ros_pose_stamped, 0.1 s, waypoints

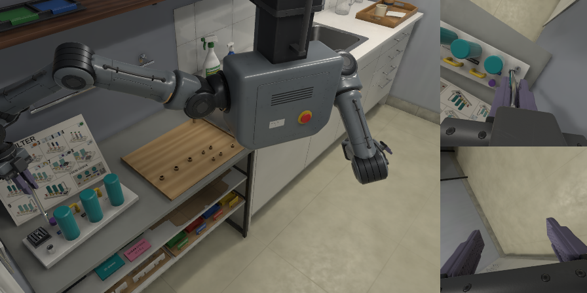R 19 -593 66, -4 -71 -70, -2 70 -71, 94. L 75 784 341, -18 -19 -97, -73 68 0, 15. Base. Camera -799 480 1118, 71 -26 -65, -35 -94 0
right_pose: {position: {x: 0.0185, y: -0.5928, z: 0.0661}, orientation: {x: 0.000, y: -0.922, z: 0.387, w: 0.023}}
right_gripper: {position: 0.0940}
left_pose: {position: {x: 0.0755, y: 0.7836, z: 0.3406}, orientation: {x: 0.393, y: -0.910, z: 0.053, w: 0.120}}
left_gripper: {position: 0.0146}
base: {forward: 0.0000, left: 0.0000, turn_left: 0.000}

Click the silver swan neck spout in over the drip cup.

right_pose: {position: {x: 0.0182, y: -0.5925, z: 0.0656}, orientation: {x: -0.001, y: -0.922, z: 0.387, w: 0.023}}
left_pose: {position: {x: 0.0555, y: 0.8075, z: 0.2735}, orientation: {x: 0.299, y: -0.945, z: 0.039, w: 0.127}}
left_gripper: {position: 0.0000}
base: {forward: 0.0000, left: 0.0001, turn_left: 0.000}
